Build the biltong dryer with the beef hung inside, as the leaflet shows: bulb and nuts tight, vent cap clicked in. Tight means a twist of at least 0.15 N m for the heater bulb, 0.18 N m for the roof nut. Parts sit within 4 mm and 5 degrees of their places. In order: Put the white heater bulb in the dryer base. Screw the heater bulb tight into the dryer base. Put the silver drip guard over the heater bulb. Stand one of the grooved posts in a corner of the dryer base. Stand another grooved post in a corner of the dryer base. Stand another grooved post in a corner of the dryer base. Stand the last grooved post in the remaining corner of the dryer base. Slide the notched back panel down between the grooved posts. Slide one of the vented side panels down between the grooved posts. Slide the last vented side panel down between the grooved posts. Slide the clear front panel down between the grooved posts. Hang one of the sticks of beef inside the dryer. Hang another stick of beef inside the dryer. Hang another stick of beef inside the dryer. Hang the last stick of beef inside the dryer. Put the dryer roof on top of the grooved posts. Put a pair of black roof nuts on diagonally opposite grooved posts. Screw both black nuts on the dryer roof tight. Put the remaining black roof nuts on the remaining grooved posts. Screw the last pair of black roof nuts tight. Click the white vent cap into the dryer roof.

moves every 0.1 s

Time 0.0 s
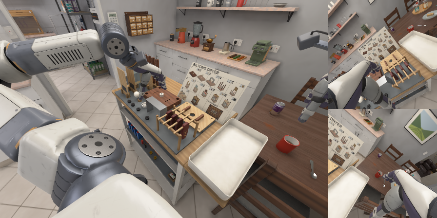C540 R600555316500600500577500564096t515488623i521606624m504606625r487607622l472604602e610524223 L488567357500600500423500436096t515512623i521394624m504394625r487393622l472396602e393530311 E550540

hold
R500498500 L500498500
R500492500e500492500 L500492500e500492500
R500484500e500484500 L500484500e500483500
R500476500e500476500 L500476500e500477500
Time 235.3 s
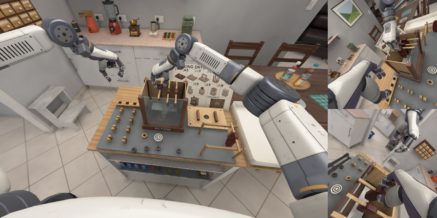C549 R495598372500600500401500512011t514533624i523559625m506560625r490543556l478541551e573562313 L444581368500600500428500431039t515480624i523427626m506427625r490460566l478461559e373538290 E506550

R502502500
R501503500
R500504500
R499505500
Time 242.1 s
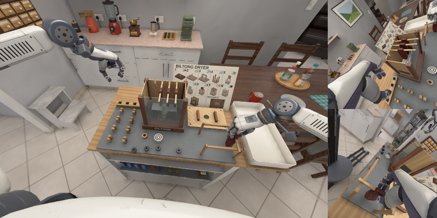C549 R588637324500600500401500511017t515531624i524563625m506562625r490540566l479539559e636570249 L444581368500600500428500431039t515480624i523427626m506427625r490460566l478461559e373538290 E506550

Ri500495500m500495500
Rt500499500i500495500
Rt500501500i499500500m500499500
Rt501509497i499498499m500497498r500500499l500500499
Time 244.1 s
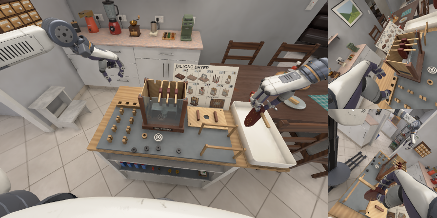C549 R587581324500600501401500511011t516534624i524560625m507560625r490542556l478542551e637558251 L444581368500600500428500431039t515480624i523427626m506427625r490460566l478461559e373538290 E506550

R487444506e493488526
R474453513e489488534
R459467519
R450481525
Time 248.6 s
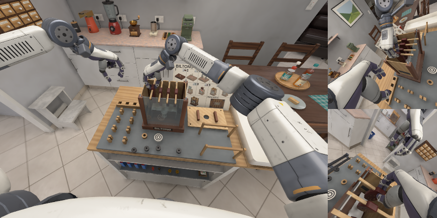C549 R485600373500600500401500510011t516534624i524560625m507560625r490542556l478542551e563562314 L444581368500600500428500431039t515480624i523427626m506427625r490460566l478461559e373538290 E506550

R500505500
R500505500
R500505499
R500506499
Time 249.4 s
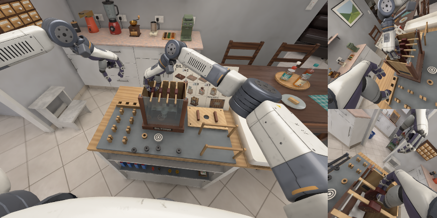C549 R485604373500600500401500510011t516534624i524560625m507560625r490542556l478542551e564564314 L444581368500600500428500431039t515480624i523427626m506427625r490460566l478461559e373538290 E506550

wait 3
R500501500
hold
hold
Rt500507498i499496499m499496498
Rt500501500i500500501m500499500
Rt500498500i500502500m500502500
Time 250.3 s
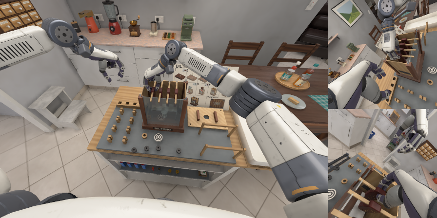C549 R485604373500600500401500510013t515533624i524561626m507561625r490542556l478542551e564564314 L444581368500600500428500431039t515480624i523427626m506427625r490460566l478461559e373538290 E506550

Rt500497500i500503500m500503500
hold
hold
R499494500t500499500m500502500r500500503l500499501
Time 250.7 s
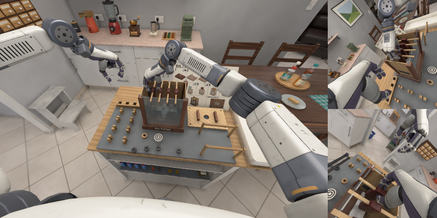C549 R485604373500600500401500510018t515530624i524564625m506563625r490542556l478542551e564564314 L444581368500600500428500431039t515480624i523427626m506427625r490460566l478461559e373538290 E506550

R499484500t500499500r500499504l501498505
R504471500i500501500r500497505l500499504
R511460500501500499500r500499505l500499503e509476501
R525459501502500498500t500499500r500500504l500500502
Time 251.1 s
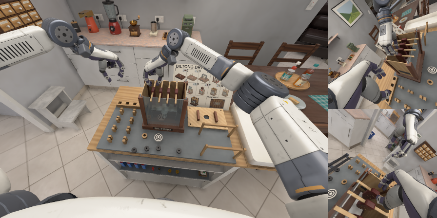C550 R488593373501600501401501510020t515530624i524564625m506565625r490540562l478540556e565559314 L444581368500600500428500431039t515480624i523427626m506427625r490460566l478461559e373538290 E506550

R540470501502500497500r500501503
R553485501503500497500r500500502l500500502
R558495501503500497500r500500502
R560499502503500496500l500500502e541499488
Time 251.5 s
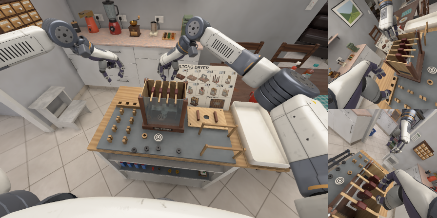C549 R507587374505600505401504510021t515529624i524565625m506565625r490541565l478540558e578555312 L444581368500600500428500431039t515480624i523427626m506427625r490460566l478461559e373538290 E506550

R559501502503500496500r500500501e540497486
R559500502504500496500l501500501
R558500501504500496500
R559499501503500496500l501499501
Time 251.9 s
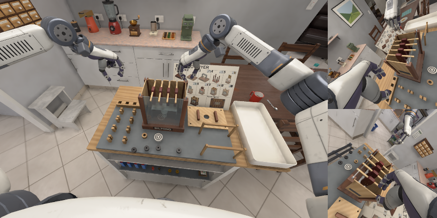C549 R531586375510599511401509511021t515529624i524565625m506565625r490541566l479540559e593554306 L444580368500600500428500431039t515480624i523427626m506427625r490460566l478461559e373538290 E506550

R559501501503500496500
R556507501503500496500
R551518502503500497500e526505482
R539533501502500497500
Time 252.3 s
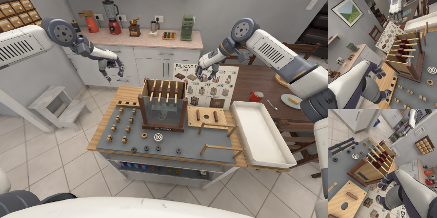C549 R552591375514598515401513511021t515529624i524565625m506565625r490540566l479539560e604556299 L444581368500600500428500431039t515480624i523427626m506427625r490460566l478461559e373539290 E506550

R523547501
R509557500
R502560501
R500560501
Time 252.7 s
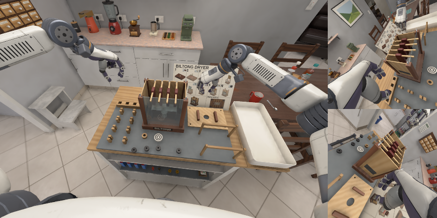C549 R556612375516598515402514511021t515529624i524565625m506565625r490540566l479539560e607565296 L444581368500600500428500431039t515480624i523427626m506427625r490460566l478461559e373538290 E506550

R500560500e497525496
R500558499e496523497
R500555499e494522498
R499547500
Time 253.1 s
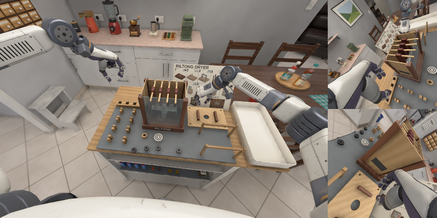C549 R556634375516598515402514511021t515529624i524565625m506565625r490540566l479539560e605575295 L444581368500600500428500431039t515480624i523427626m506427625r490460566l478461559e373538290 E506550

R499535500
R500520500
hold
hold
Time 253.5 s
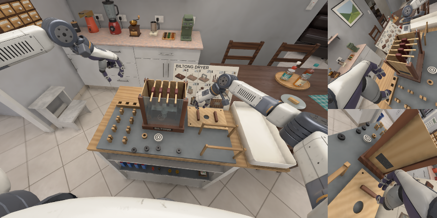C549 R556641375516598515402514511021t515529624i524565625m506565625r490540566l479539560e603579294 L444581368500600500428500431039t515480624i523427626m506427625r490460566l478461559e373538290 E506550

hold
hold
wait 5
R500509500t500495500i500505500m500505500
R500519500
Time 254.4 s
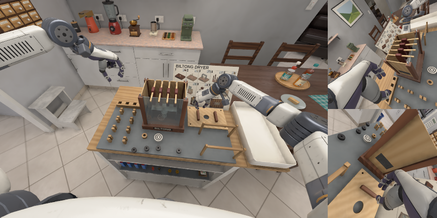C549 R556642375516598515402514511023t515528624i524566625m506566625r490540566l479539560e603580295 L444581368500600500428500431039t515480624i523427626m506427625r490460566l478461559e373538290 E506550

R500529499
R500532499501500500500
R500532499
R500528500
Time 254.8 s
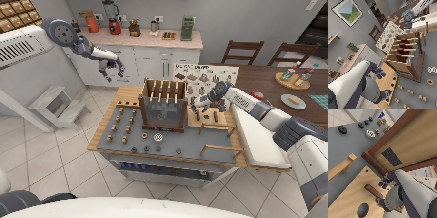C549 R556653375516598516402514511030t515524624i524569625m506570625r490540566l479539560e600585294 L444581368500600500428500431039t515480624i523427626m506427625r490460566l478461559e373538290 E506550

R500522500
R500518500
R500511500
R500505500
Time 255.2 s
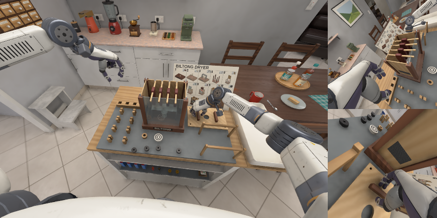C549 R556661375516597516402514511030t515524624i524569625m506570625r490540566l479539560e598589294 L444581368500600500428500431039t515480624i523427626m506427625r490460566l478461559e373538290 E506550

hold
hold
Rt500504500i500495500m500496500
hold
Ri500495500m500496500
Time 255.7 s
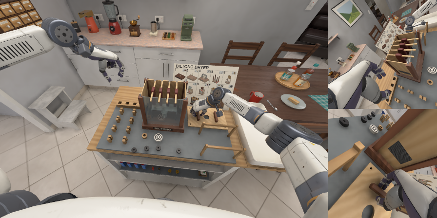C549 R556661375516597516402514512023t515528624i524565625m506566625r490540566l479539560e598589294 L444581368500600500428500431039t515480624i523427626m506427625r490460566l478461559e373538290 E506550

Rt500503500i500495500m500496500
Rt500503500i500495500m500496500
Rt500503500i500495500m500496500
Rt500503500i500495500m500495500
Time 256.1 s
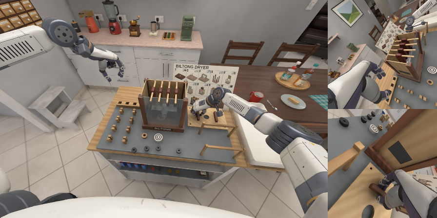C549 R556661375516597516402514512015t515531624i524560626m506562625r490540566l479539560e598589294 L444581368500600500428500431039t515480624i523427626m506427625r490460566l478461559e373538290 E506550

Rt500503500i500500499m500495500
Rt500503500i499500499m500495500
Rt500504499i499496499m500498499
Rt501515495i498490497m499493496r500500498l500500498
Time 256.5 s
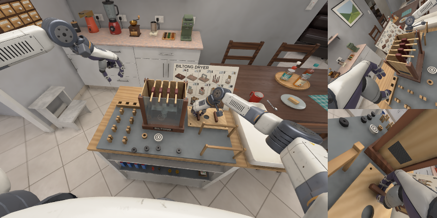C549 R556661375516597516402514511012t515532624i524559625m507559625r490540566l479539560e598589294 L444581368500600500428500431039t515480624i523427626m506427625r490460566l478461559e373538290 E506550

Rt502525490i498485495m499489493r500500497
Rt503528488i497485494m499487493l501500497
Ri497485495r500500497l501501497
Rr500500497
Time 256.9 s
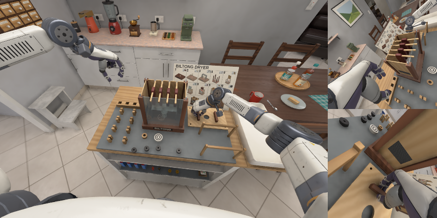C549 R556661375516597516402514512010t515534624i523558625m506558624r490540562l479539556e598589294 L444581368500600500428500431039t515480624i523427626m506427625r490460566l478461559e373538290 E506550

Ri498485494r500500497l500500498
Rr500500497l500500498
Rr500497501
Ri497485494
hold
Rr500498503
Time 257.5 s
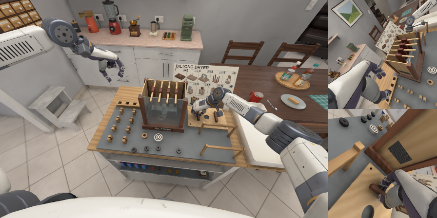C549 R556661375515598516402514512010t515534624i523558625m506558624r490537562l479540554e598589294 L444581368500600500428500431039t515480624i523427626m506427625r490460566l478461559e373538290 E506550

Rr500498503
Rr500498503
hold
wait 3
R499491500499499497500e502489504
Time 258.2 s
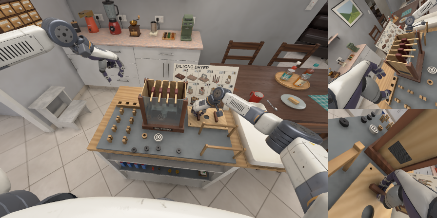C549 R556661375516598516402514511010t515534624i523558625m506558624r491535565l479540554e598589294 L444581368500600500428500431039t515480624i523427626m506427625r490460566l478461559e373538290 E506550

R499480500498499495500
R499465499498500495500
R499455496
R499446495
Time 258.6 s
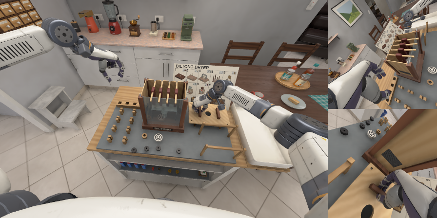C550 R556647374520597514402519511010t516533624i523558625m506558624r491535565l479540554e601582295 L444581368500600500427500431039t515480624i523427626m506427625r490460566l478461559e373538289 E506550

R500441497
R500440498
R499439500e508471504
R499439500e506469505
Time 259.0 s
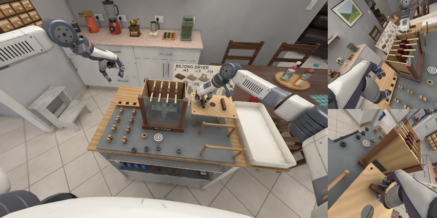C550 R555624373520597514402519511010t516533624i523558625m506558624r491535565l479540554e606573295 L444581368500600500428500431039t515480624i523427626m506427625r490460566l478461559e373538290 E506550

R499438500
R499438499
R499439499
R495439500
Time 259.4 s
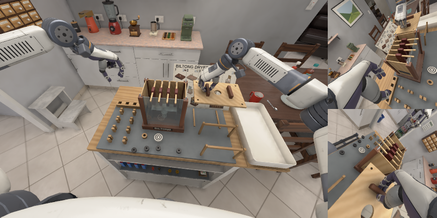C549 R555601373520597514402519511010t516533624i523558625m506558624r491535565l479540554e607562296 L444581368500600500428500431039t515480624i523427626m506427625r490460566l478461559e373538290 E506550

R488442500e491471510
R473451500e484472514
R459463500
R446477499
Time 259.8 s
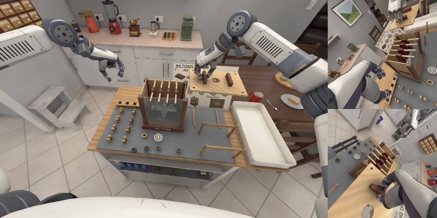C549 R544584373520597514402519511010t516533624i523558625m506558624r491535565l479540554e602552301 L444581368500600500428500431039t515480624i523427626m506427625r490460566l478461559e373538290 E506550

R441489499
R438497499
R439499500500500499500e463493517
R439499499e460494516
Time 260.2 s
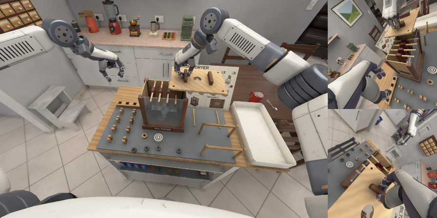C550 R521583373521597513402519511010t516533624i523558625m506558624r491535565l479540554e589551308 L444582368500600500428500431039t515480624i523427626m506427625r490460566l478461559e373539289 E506550

R439499499e457494515
R438500498e455496513
R439498499e455492510
R443502498e455495508
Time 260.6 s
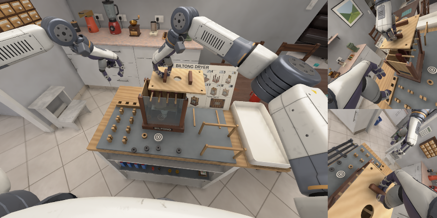C550 R497582373521597513402519511010t516533624i523558625m506558624r491535565l479540554e572548313 L444581368500600500428500431039t515480624i523427626m506427625r490460566l478461559e373538290 E506550

R448504499e456497506
R465510499e471501503
R482514499
R496512500
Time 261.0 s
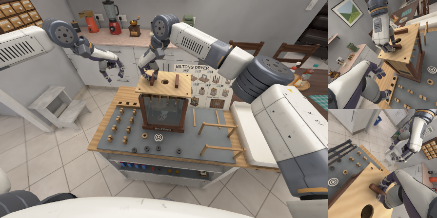C549 R485587373521597513403520511010t516533624i523558625m506558624r491535565l479540554e560549315 L444582368500600500428500431039t515480624i523427626m506427625r490460566l478461559e374538290 E506550

hold
hold
hold
hold
